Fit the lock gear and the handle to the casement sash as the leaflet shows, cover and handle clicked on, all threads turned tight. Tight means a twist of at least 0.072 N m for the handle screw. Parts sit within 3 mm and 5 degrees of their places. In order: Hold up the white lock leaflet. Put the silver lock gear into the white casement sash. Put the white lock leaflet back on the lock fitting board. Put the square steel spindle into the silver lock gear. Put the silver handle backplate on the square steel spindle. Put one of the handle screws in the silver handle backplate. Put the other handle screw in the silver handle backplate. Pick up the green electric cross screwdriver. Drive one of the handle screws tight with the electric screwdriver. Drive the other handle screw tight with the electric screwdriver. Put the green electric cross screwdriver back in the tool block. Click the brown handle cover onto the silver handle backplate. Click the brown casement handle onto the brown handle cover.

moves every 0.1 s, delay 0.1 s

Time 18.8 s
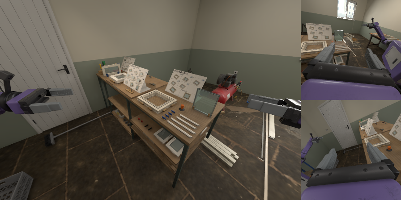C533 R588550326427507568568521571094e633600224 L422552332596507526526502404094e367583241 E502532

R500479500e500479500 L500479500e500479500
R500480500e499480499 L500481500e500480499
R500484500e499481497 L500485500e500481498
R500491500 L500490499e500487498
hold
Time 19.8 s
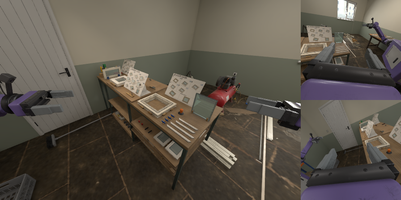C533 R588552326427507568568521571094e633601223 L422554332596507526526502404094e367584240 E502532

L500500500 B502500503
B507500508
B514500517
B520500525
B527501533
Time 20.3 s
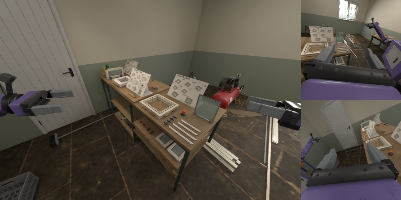C532 R588552327427507568568521571094e633601224 L422554332596507526526502404094e367584241 E502532

R498501503 L498501502 B533501540
B539502546
B544502552
R499500502 L499500501 B549503559
B553503564
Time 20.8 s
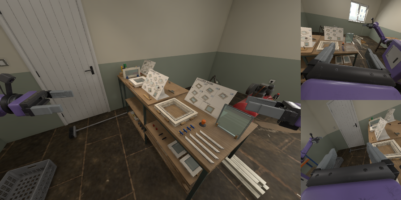C532 R588552327427507568568521571094e633601224 L422554332596507526526502404094e367584241 E502532

B557504569
R498499501 B561504572
B564505576
L498501501 B567505578
R498500501 B568505581
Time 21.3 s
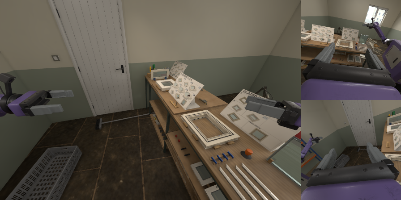C532 R588552327427507568568521571094e633601224 L422554331596507526526502404094e367584241 E502532

B569505582
B570506583
B570506583
B568505581
B567505579
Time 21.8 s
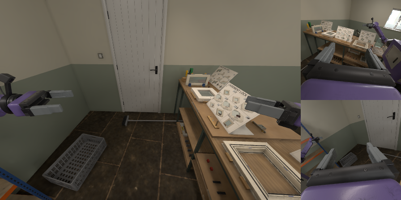C533 R588553327427507568568521571094e633600216 L421554331596507526526502404094e367584241 E502532

B565505578
B563505575
B559505570
B556504565
B551504559
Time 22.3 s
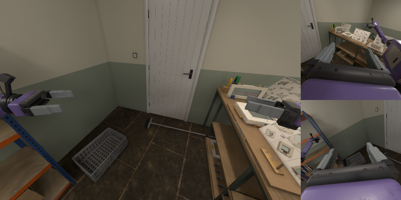C533 R588553327427507568568521571094e633600223 L421554331596507526526502404094e367584240 E502532

L500499498 B546503553
B541503548
R501499497 B536502541
B530502534
B523502526
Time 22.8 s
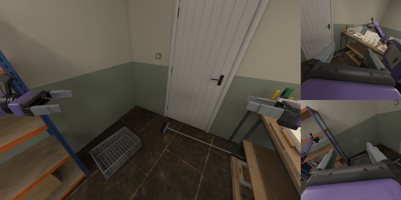C533 R588553327427507568568521571094e633601223 L422554331596507526526502404094e367584240 E502532

L501499498 B517501518
R501499496 L502499498 B511501510
hold
B503501498
B506501493
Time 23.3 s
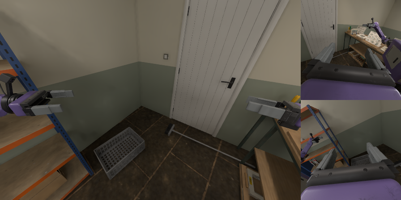C533 R588552326427507568568521571094e633601223 L422554332596507526526502403094e367584241 E502532

B512501485
B517501476
R501501504 L501501504 B522500467
B527500458
R502500499 B532499449
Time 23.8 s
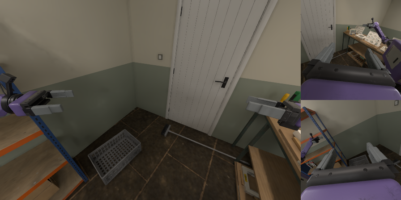C532 R589552326427507568568521571094e633601223 L422554332596507526526502404094e368584241 E502532

L502500501 B537498442
B541498436
B545497433
R501501502 L501500502 B548496427
B552495424
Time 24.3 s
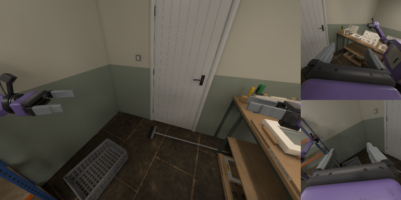C532 R589552326427507568568521571094e633601224 L422554332596507526526502404094e367584235 E502532

B555495422
R502501500 L502500501 B558494420
B560494418
B562494418
B563494417
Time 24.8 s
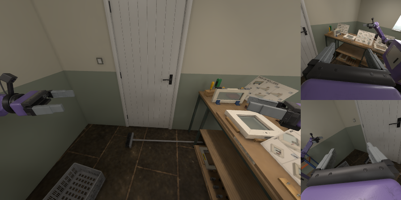C533 R589552326427507568568521571094e633601223 L423554332596507526526502403094e368584241 E502532

R502500500 B564493415
B565493416
B566493418
B565494419
B564494419
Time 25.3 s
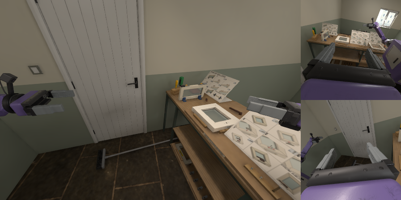C533 R589552326427507568568521571094e633601223 L423554332596507526526502403094e368584240 E502532

B563494420
B562494421
B560494424
B558495427
B556495431
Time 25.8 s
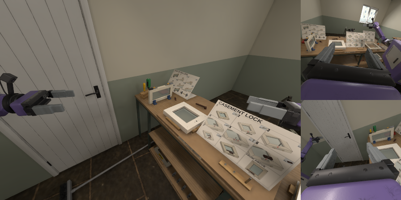C533 R589552326427507568568521571094e633601223 L422554332596507526526502403094e367584240 E502532

B553496435
B549496439
B545496444
B541497449
R500499499 L500499498 B537497457
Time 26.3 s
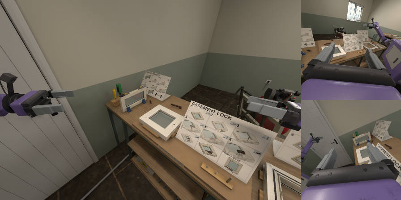C533 R589552326427507568568521571094e633601223 L422554332596507526526502403094e367584235 E502532

B533498463
R499499499 L499499498 B529498469
L499499498 B524499475
B519499482
B514499487
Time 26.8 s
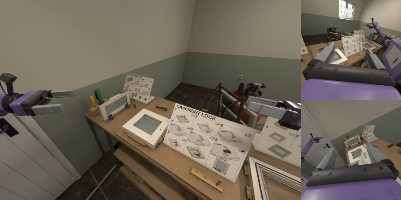C533 R589553326427507568568521571094e633601223 L422554332596507526526502403094e367584240 E502532

R498499498 L499499497 B509499491
hold
L499500498
hold
hold
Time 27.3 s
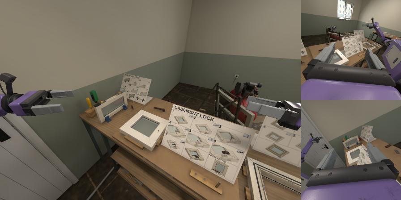C533 R588552326427507568568521571094e633601223 L422554332596507526526502404094e367584241 E502532

hold
hold
hold
hold
hold
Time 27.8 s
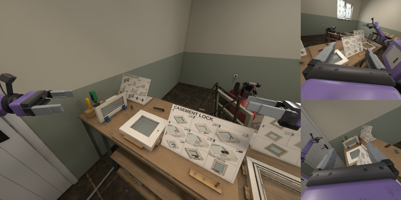C533 R588552326427507568568521571094e633601223 L422554332596507526526502404094e367584241 E502532

hold
hold
R501503503498499499500 B500500500
R501507507496497499493
R502514514492494497500
R504519520488492496489
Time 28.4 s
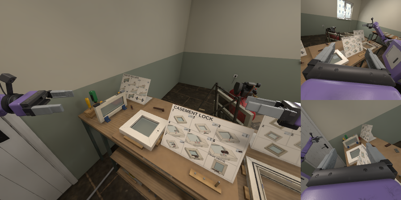C532 R589554328425510566566522572087e634598225 L422554332596507526526502404094e367584241 E502532

R505523525486491494500
R506525527485490493490
R507526528484490492500
R508526527484490492489
R508525527485490491500
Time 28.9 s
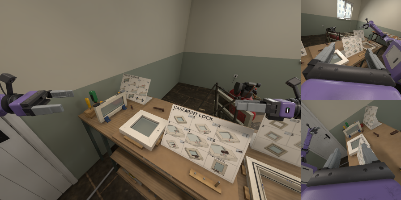C533 R591565340418532548557533575055e635579238 L422554332596507526526502404094e367584241 E502532

R508525527485490491492
R507526527486490490500
R506527527486490490500
R505528526486489489500
R502528524487489489500
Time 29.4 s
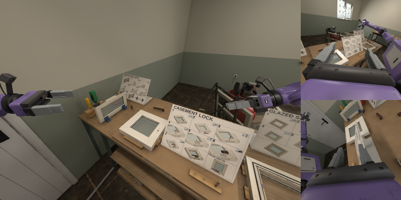C533 R595577352418552524550543575047e626561260 L422554332596507526526502404094e367584241 E502532

R498529521488490489500
R494529518489491489497
R490527512491493491500
R488523508494495494500
R490516503
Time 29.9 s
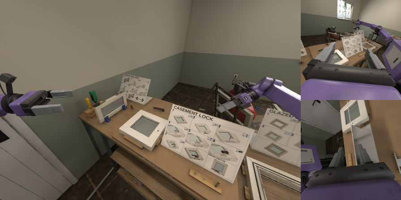C533 R593590360426567502546549574044e613559279 L422554332596507526526502404094e367584240 E502532

R493510501
hold
hold
R499500500
hold
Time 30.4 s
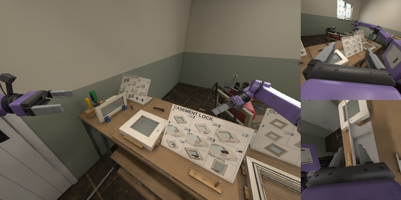C533 R590594361427568500546549574044e612560279 L422554332596507526526502404094e367584241 E502532

hold
hold
R499502500500500499497
R496505500500500499491
R491510500
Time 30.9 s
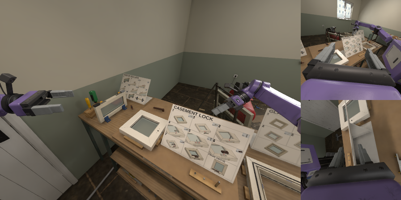C533 R590594361427569500546549574041e612560279 L422554332596507526526502404094e367584241 E502532

R486513500500501500495
R484515501
R484515501
R486514501
R488512500
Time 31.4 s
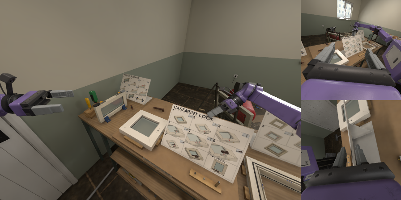C533 R583600362428569500547549574030e614561278 L422554332596507526526502404094e367584241 E502532

R491509500
R494506500
hold
hold
hold
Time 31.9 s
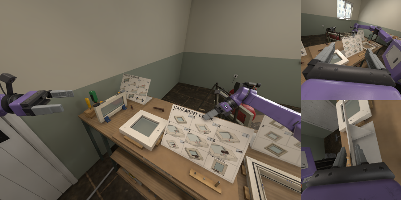C533 R580604362428569500547549574030e615562278 L422554332596507526526502404094e367584241 E502532

R500500500500500500470
hold
hold
hold
hold
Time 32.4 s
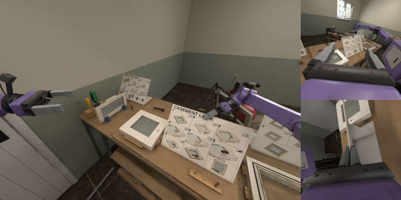C533 R580604362427569500547549574007e615562278 L422554332596507526526502404094e367584241 E502532

hold
R500498500
R500496500
R500491500
R500486499
R500484499
R499484499
R500487500
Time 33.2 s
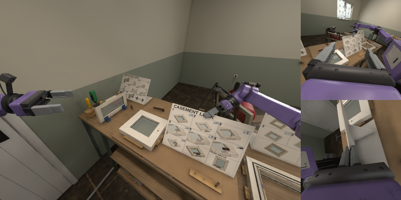C533 R580599362428569501547548574007e614560277 L422554332596507526526502404094e367584240 E502532

R500490500
hold
hold
hold
R500496499
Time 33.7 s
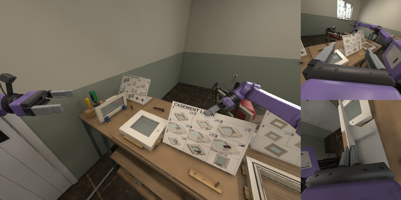C533 R580596362428569501547549574007e614559277 L422554332596507526526502404094e367584240 E502532

R500493499
R500488499
R499484499
R499479498
R498475497
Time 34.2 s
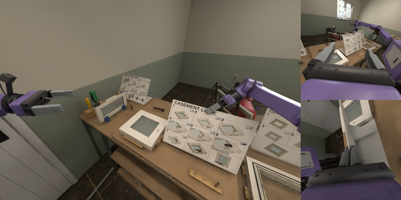C533 R580591361428569500547549574007e613558277 L422554332596507526526502404094e367584240 E502532

R496472494
R494472491
R493473489
R492475488
R492479488
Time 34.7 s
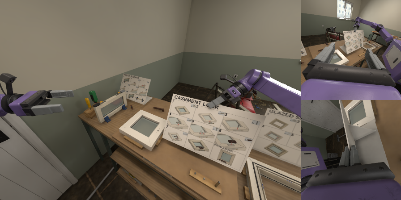C533 R578580358428569501547548574007e613554275 L422554332596507526526502403094e367584240 E502532

R493484489
R495489492
R497492494
hold
hold
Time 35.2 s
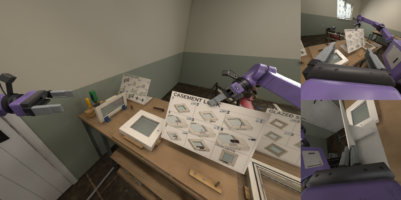C533 R575574354428569501547549574007e614551272 L422554332596507526526502404094e367584240 E502532

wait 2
B500500495
B501500487
B502500478
B503500469
R502499500499500501500 L502500501 B504500460
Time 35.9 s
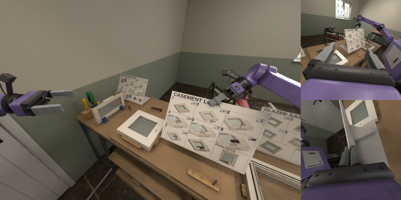C532 R575574354428569501547548574007e615551271 L422554332596507526526502404094e368584241 E502532

R502499499 B505500452
B506500445
B506500439
R501499499 L501499500 B506500433
B507500428
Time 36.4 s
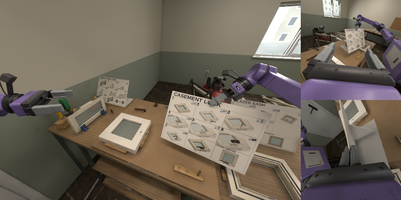C533 R575574354427569500547549573007e616551268 L422554332596507526526502403094e368584244 E502532

B508499424
L501500500 B508499421
R501500499 L501500500 B508499419
B508499418
B508499418
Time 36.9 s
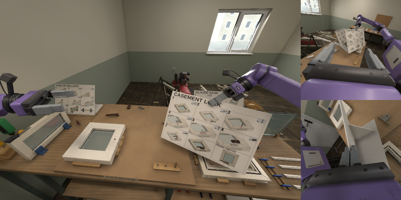C533 R576574354427569500547549573007e615551271 L422554332596507526526502403094e367584240 E502532

B508499419
B507499421
B507499424
B507499428
B507499433
